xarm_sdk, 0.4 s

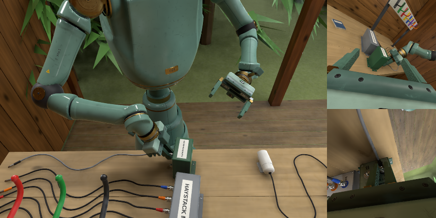R 382 -150 50, 24 41 -88, -76 64 9, 14. L 394 74 193, 45 -89 -12, -79 -45 41, 110. Base. Camera 792 -362 694, -66 32 -68, 48 88 -5
right.set_servo_cartesian([382.1, -150.4, 50.1, 174.3, 27.5, -132.6])
right.set_gripper_position(109)
left.set_servo_cartesian([394.0, 74.3, 193.5, 106.1, -64.7, 12.1])
left.set_gripper_position(850)
base.move(0.0, 0.0, 0.0)

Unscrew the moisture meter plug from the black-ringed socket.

right.set_servo_cartesian([380.1, -149.7, 46.2, 221.0, 21.5, -111.2])
right.set_gripper_position(0)
left.set_servo_cartesian([394.8, 73.7, 193.4, 106.2, -64.7, 12.0])
base.move(0.0, -0.2, 0.0)
